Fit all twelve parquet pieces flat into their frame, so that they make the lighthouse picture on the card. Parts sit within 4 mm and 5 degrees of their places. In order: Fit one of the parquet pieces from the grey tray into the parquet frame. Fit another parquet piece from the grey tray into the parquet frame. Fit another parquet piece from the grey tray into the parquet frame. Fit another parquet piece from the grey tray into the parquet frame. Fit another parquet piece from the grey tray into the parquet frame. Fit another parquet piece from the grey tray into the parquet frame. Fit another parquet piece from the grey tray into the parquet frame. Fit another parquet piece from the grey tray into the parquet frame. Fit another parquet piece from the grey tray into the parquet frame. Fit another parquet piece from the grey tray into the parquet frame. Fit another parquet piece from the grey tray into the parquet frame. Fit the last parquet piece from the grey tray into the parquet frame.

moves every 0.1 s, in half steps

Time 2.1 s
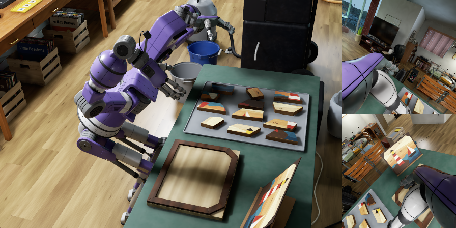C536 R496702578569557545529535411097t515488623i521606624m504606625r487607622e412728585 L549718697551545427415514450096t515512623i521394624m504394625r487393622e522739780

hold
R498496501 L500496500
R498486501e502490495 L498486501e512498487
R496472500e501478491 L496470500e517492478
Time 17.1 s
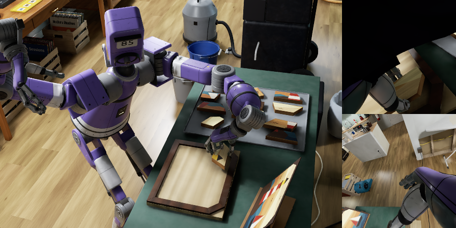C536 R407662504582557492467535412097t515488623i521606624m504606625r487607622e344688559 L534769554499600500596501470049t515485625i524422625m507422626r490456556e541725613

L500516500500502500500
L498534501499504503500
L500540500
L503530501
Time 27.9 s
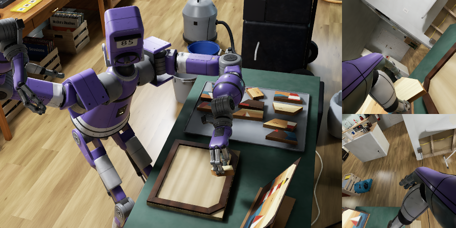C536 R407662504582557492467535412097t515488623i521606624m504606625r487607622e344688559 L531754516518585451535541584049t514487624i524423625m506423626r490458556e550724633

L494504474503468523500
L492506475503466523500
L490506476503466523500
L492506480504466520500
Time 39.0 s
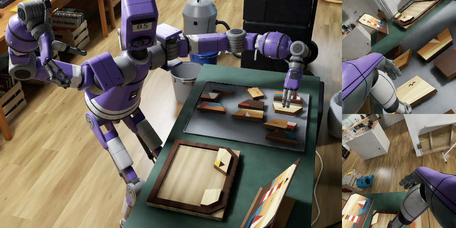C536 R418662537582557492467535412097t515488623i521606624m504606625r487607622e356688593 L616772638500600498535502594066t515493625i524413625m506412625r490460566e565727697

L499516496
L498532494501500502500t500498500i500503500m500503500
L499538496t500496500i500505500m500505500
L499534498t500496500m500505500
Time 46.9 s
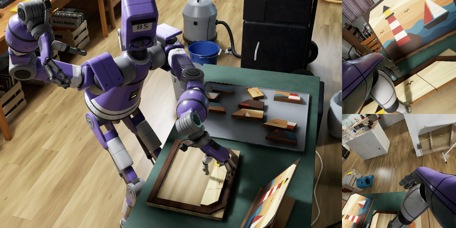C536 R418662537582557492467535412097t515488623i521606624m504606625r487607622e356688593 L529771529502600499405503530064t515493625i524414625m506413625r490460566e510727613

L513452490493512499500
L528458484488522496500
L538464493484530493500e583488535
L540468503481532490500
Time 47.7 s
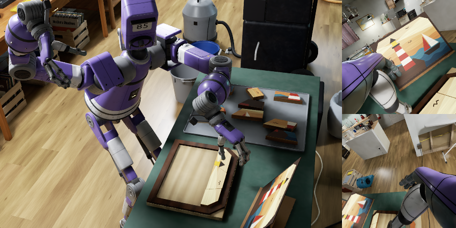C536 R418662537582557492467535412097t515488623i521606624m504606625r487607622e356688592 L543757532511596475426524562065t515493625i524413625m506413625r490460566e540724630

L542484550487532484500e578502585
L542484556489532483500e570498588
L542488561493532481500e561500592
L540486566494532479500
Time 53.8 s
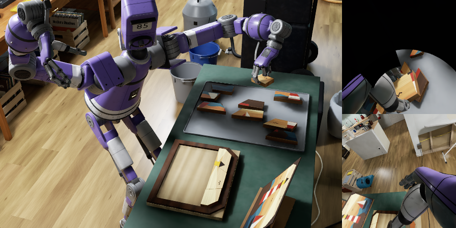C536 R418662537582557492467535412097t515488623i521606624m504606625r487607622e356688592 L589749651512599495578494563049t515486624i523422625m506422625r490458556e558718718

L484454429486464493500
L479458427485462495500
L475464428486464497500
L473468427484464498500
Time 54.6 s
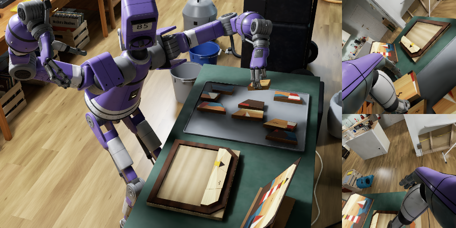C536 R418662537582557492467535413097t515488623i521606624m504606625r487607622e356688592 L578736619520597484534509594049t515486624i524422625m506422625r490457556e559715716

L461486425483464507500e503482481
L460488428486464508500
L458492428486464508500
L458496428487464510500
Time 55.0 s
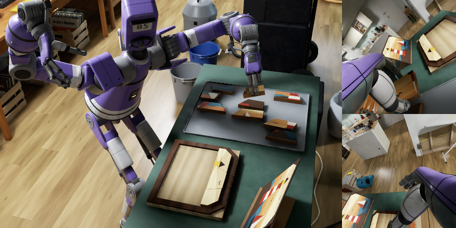C536 R418662537582557492467535412097t515488623i521606624m504606625r487607622e356688592 L570734604520596479508519598049t515486624i524422625m506422625r490457556e560710710

L456498429487464512500
L454500430490464513500e504468447
L453504433490464513500
L454506434493464514500
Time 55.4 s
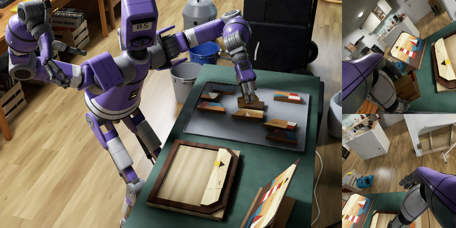C536 R418662537582557492466535413097t515488623i521606624m504606625r487607622e356688592 L561734590517596477481526595049t515486624i524422625m506422625r490457556e561705699

L450512436493462516500
L451514438495462515500
L450518440497464514500e487474415
L451520442499462513500
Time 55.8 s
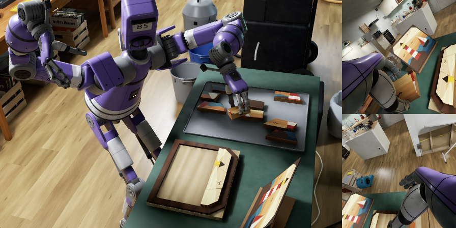C536 R418662537581557492466535413097t515488623i521606624m504606625r487607622e356688592 L550737577512597479454524586049t515486624i524422625m506422625r490457556e560700682

L450522447501462513500
L449528449502462514500
L449532454503462514500
L449538458505462513500e461492408
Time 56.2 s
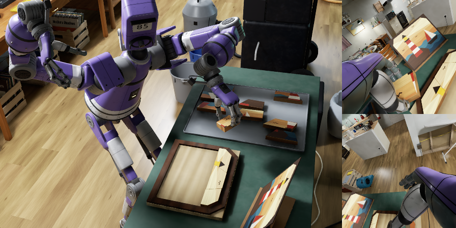C536 R418662537581557492466535413097t515488623i521606624m504606625r487607622e356688592 L540743567508598484431517570049t515486624i524422625m506422625r490457556e555697662

L447544465506464510500
L447550470508464510500
L451556479510464509500
L452562487512464508500t503478496
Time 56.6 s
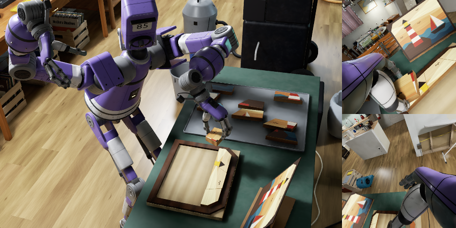C536 R418662537582557492466535413097t515488623i521606624m504606625r487607622e356688592 L529754561504600492414508550049t515486624i524422625m506422625r490457556e546699644

L454566499511466506500e457522437
L460564508510470504500
L470556512507478501500
L479542513504484500500
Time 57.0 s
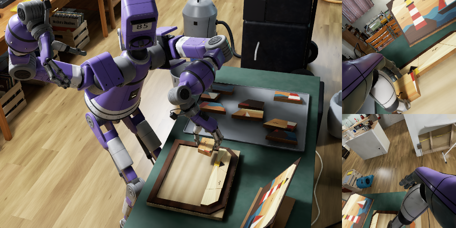C536 R418662537582557492467535413097t515488623i521606624m504606625r487607622e356688592 L521767563502600498405503532049t516486624i524422625m506422625r490457556e539704634

L489524509503492501500
hold
hold
Lt500477496
L500502500
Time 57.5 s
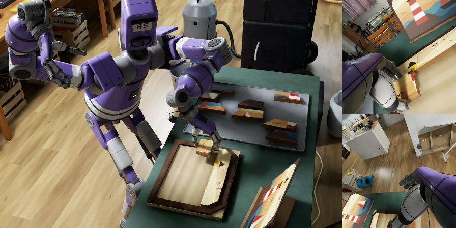C536 R418662537582557492467535412097t515488623i521606624m504606625r487607622e356688592 L520769564502600499405502530049t516486624i524422625m506422625r490457556e538706632

L502518499500502500500
L502534499501504502500
L502538499
L502530499500502500500
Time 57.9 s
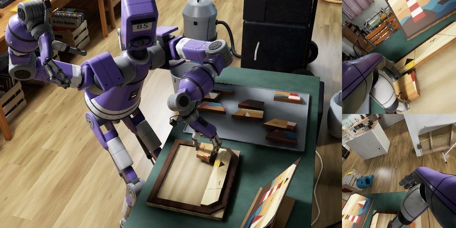C536 R418662537582557492467535412097t515488623i521606624m504606625r487607622e356688592 L521775564501600500405501532049t515486624i524422625m506422625r490457556e539709632

L501520502e499504498
L502512506t501483498i499508499m500508498
L501504504t500494500i500503500m500503500
L501502502t500501500i500499500m500499500
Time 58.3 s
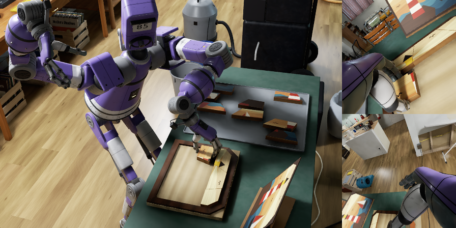C536 R418662537582557492467535412097t515488623i521606624m504606625r487607622e356688592 L521778564501600500405502532050t515487625i524422625m506422625r490457556e539710632

Lt500501500
Lt500501500i500498500m500498500
Lt500502500i500498500m500497500
Lt500503500i500496500m500495500
hold
Lm500495500
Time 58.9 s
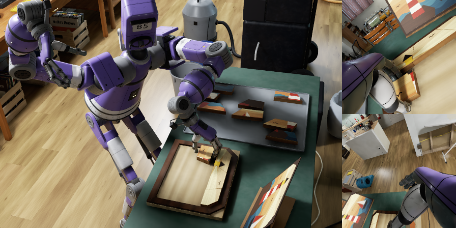C536 R418662537582557492467535412097t515488623i521606624m504606625r487607622e356688592 L521778565502600500405502532058t515491625i524417625m506419625r490457556e539710632

Lm500494500
L502500499499500498500
L500496500496500489500
L498494501494500479500m499494501
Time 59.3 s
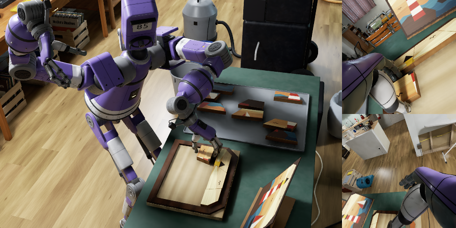C536 R418662537582557492467535412097t515488623i521606624m504606625r487607622e356688592 L521777565507600498406507532061t515491625i524416625m506415625r490457556e538709631

L494492500491500471500
L496492500490500470500m500499500
L507496497494500479500m500502500r500501502
L521498494t500499500m501503500r500501505
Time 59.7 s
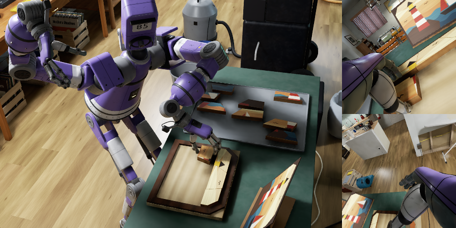C536 R418662537582557492467535412097t515488623i521606624m504606625r487607622e356688592 L522776564524597492408525531061t515492625i524416625m506414625r490458557e534708628

L526500494t500499500m500503500r500501505
L519500494r500501504
L511500496m500501500
L506500498
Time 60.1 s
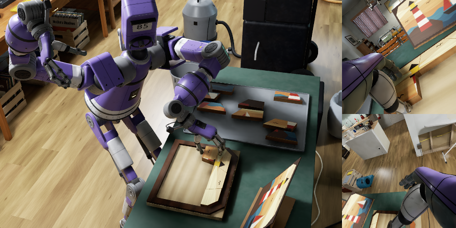C536 R418662537582557492467535412097t515488623i521606624m504606625r487607622e356688592 L526776563524597493408525531060t515491625i524416625m506416625r490459562e535708629

hold
hold
hold
L498492501e496490500
L494484502t500502500i500496500m500496500r500500501e496486501
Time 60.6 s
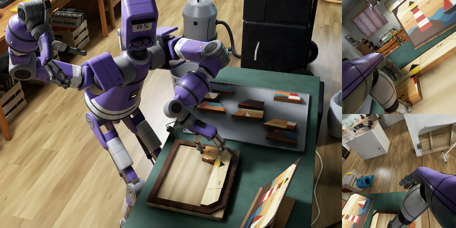C536 R418662537582557492467535412097t515488623i521606624m504606625r487607622e356688592 L526775563524597492408525531060t515491625i524416625m506416625r490459562e535707629

L492470501t500503500r500501503e494480502
L493460503e500472511
L497446503496506500500t500501500r500500503
L503438507488512498500
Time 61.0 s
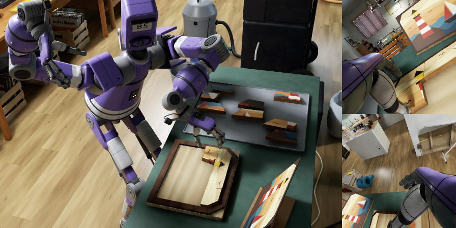C536 R418662537582557492467535413097t515488623i521606624m504606625r487607622e356688592 L524765563524597489409526533066t515494625i524413625m506412625r490460565e535702631

L512428513483520496500r500500501
L523420519478526494500
L531422524477528490500e544456582
L537430528478528487500e544462588
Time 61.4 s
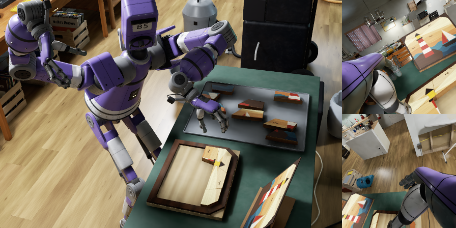C536 R418662537582557492467535412097t515488623i521606624m504606625r487607622e356688592 L530749567526592470418537544066t515494625i524413625m506412625r490460566e543693645

L543440532483530485500e552484596
L549448536485530484500e558512600
L554458538488530481500e555522605
L560462541491530478500e553530615
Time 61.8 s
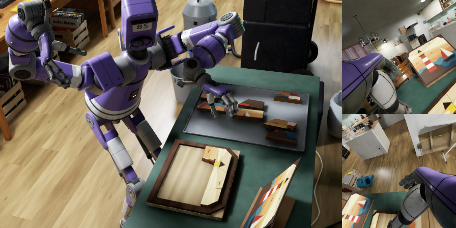C536 R418662537582557492467535412097t515488623i521606624m504606625r487607622e356688592 L540738574529585455435552556066t515494625i524413625m506412625r490460566e554693665

L561470544497530477500e545542616
L564478545502530478500e533542618
L567484544504530479500e521544617
L570488545508530477500e511542612
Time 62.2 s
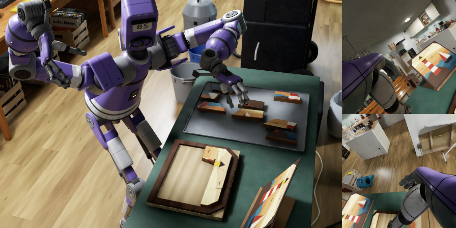C536 R418662537582557492467535412097t515488623i521606624m504606625r487607622e356688592 L554734583532581450458559569066t515494625i524413625m506412625r490460566e561702689

L571494547515530479500e502540601
L570500545519528482500e496536586
L568506541522528485500e494532569
L568510541523528487500e492528555
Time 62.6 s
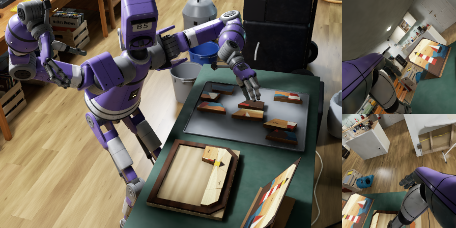C536 R418662537582557492467535412097t515488623i521606624m504606625r487607622e356688592 L568734593532583455481552583066t515494625i524413625m506412625r490460566e560709708

L563516539524526490500e493522537
L563522537527526491500e495510524
L562526535528526495500e496502512
L559530534528526500500e500500500
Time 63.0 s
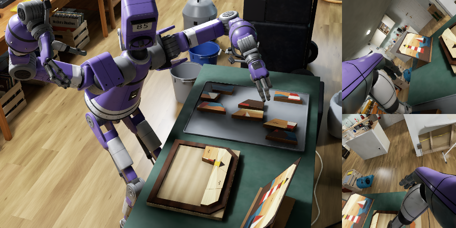C536 R418662537582557492467535412097t515488623i521606624m504606625r487607622e356688592 L581739601529589466500536593066t515494625i524413625m506412625r490460566e559712713

L554538532529528503500e504504490
L551544529528528506500e508504477
L547550526527526508500
L544554523526526511500
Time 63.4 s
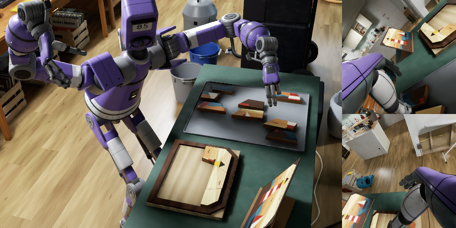C536 R418662537582557492467535412097t515488623i521606624m504606625r487607622e356688592 L591749608519596479517517597066t515494625i524413625m506412625r490460566e561713709

L539562521525528514500
L535570516524526516500
L526572511521524515500
L518572508519522514500
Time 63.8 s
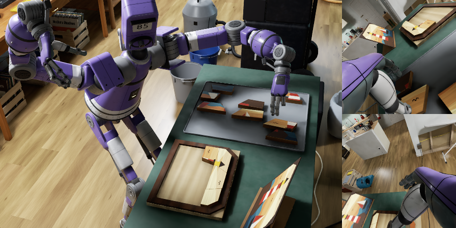C536 R418662537582557492467535412097t515488623i521606624m504606625r487607622e356688592 L597763611505600493534505594066t515494625i524413625m506412625r490460566e564717698

L511564506513516512500e507520452
L507550501509510507500e503514464
L503528501504506505500e501508480
hold
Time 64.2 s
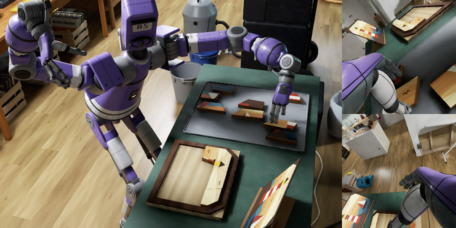C536 R418662537582557492467535412097t515488623i521606624m504606625r487607622e356688592 L598772612499600498540502592066t515494625i524413625m506412625r490460566e565721690

hold
hold
L519504493501500497500t500498500i500501500m500501500
L533510487t501491500i499505500m500504499r500500499
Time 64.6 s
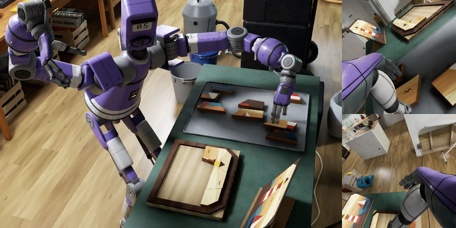C536 R418662537582557492467535412097t515488623i521606624m504606625r487607622e356688592 L601772611500600498540502592065t515493625i524413625m506413625r490460566e565721688

L532514487t500498500i500501500m500501500r499500500
L520514492502498499500t500491500i499506500m500506500r500500499
L509518496t500503500i500499500m500500501r500500501
L504522499t500503500i500499500m500499500
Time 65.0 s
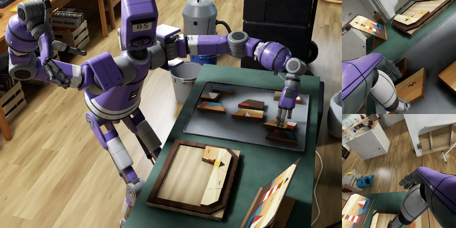C536 R418662537582557492467535412097t515488623i521606624m504606625r487607622e356688592 L604776610500600499540501592056t515488625i523417625m506416626r490460566e565723681

L502524499
L500522500t500497500i500503500m500504500
L500516500i500505500m500505500
L501512502t500496500i500505500m500505500
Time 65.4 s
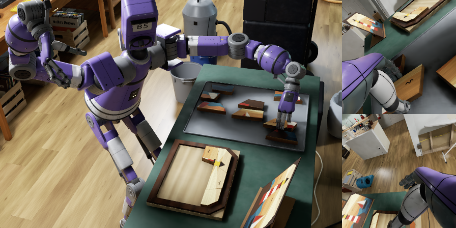C536 R418662537582557492467535412097t515488623i521606624m504606625r487607622e356688592 L604780610500600499539501592053t515487625i523419625m506419625r490460566e565725681

Lt500496500i500505500m500505500
Lt500501500i501500500m500502500
Lt500493499i500503500m500503499r500500499
Lt501484498i499507499m500506498r500500497
L500500500t501477496i499510498m500510497
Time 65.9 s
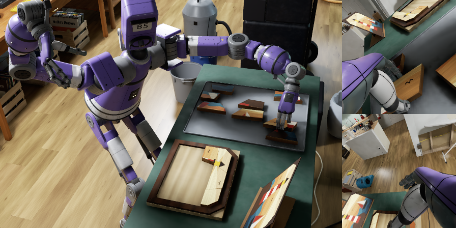C536 R418662537582557492467535412097t515488623i521606624m504606625r487607622e356688592 L605781610500600499539501592050t515486624i524421625m506421625r490460565e565726681

L500492500r500500497
L499482498t501477496i499512499m500512498r500500497
L499466498r500500497
L499456498499500498500t502478496r500500497
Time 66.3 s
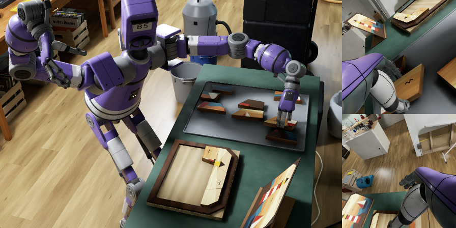C536 R418662537582557492467535412097t515488623i521606624m504606625r487607622e356688592 L604777610500600499539501592049t515486624i524422625m507421625r490460561e565724681

L506450483497494497500e499472492
L511454463493486494500t502477496r500499497
L505454444491478489500
L495450433488472486500
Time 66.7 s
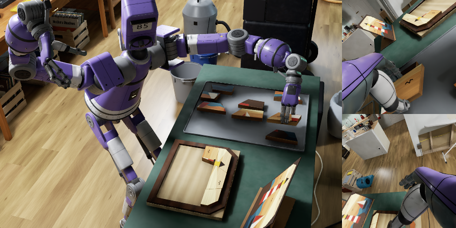C536 R418662537582557492467535413097t515488623i521606624m504606625r487607622e356688592 L606767603505600496531503595049t515486624i524422626m507422625r490459558e564719680

L477450427484470487500i499511498m499511497r500499498
L461456425483468490500e496468517
L449464426482466492500e494462513
L436468427481466495500e491454506
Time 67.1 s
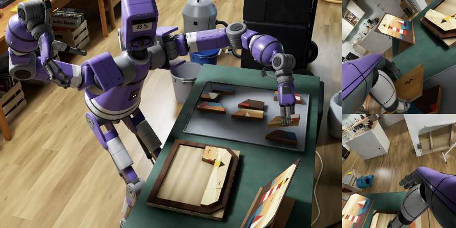C536 R418662537582557492467535412097t515488623i521606624m504606625r487607622e356688592 L599758587515598487509512599049t515486624i524422625m506422625r490458556e564712682

L427474430480468499500e486444493
L418478432482466503500e484446481
L414484436485466506500e484458470
L413490440486468508500e489482463
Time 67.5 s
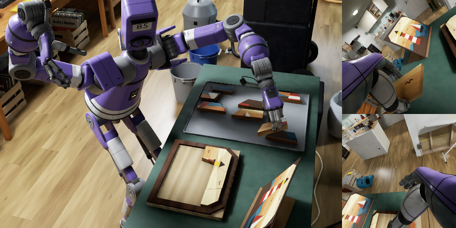C536 R418662537582557492467535413097t515488623i521606624m504606625r487607622e356688592 L584754573518596479485524596049t515486624i524422625m506422625r490458556e560702679

L410494442487468512500e493500455
L408494444490466513500
L404500450493466514500
L401502454495466515500
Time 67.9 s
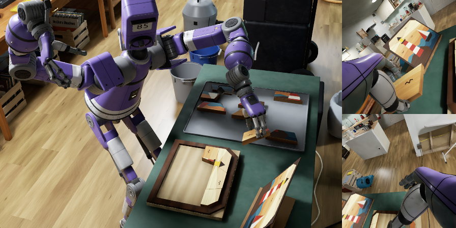C536 R418662537582557492467535413097t515488623i521606624m504606625r487607622e356688592 L564753561515596476461528588049t515486624i524422625m506422625r490458556e558701668

L400510461500466517500e467486423
L401514464504466516500e458484418
L398520472507466517500e452484418
L401526480510466515500
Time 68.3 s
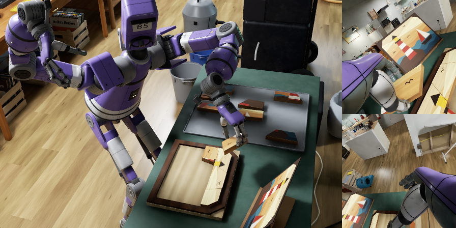C536 R418662537581557492466535413097t515488623i521606624m504606625r487607622e356688592 L543756554509598481438520576049t515486624i524422625m506422625r490458556e550699651

L407530490513466512500
L412536501515468511500
L425540513515472509500
L440540522514476507500
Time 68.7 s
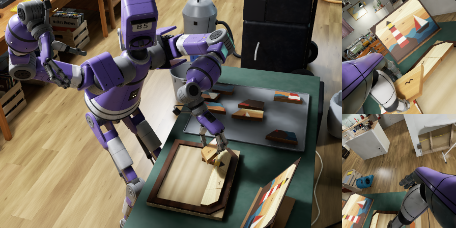C536 R418662537582557492466535413097t515488623i521606624m504606625r487607622e356688592 L524763554504600493421508561049t515486624i524422625m506422625r490458556e540700637

L458536525512482504500e474504472
L470530523510488503500
L486516514505494502500
L494508507
